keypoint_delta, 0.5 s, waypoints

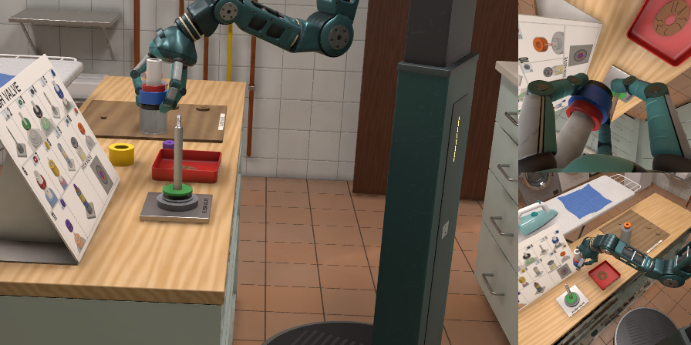R -184 442 1696, -24 92 -31, 97 20 -14, 43, tips 0 -35 152, 16 10 148, -31 18 152. Base. Camera 618, 1 32 95, 100 -4 0

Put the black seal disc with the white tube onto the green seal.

R547462392538504474510498503t500511497i500500500m515491495 B500500500
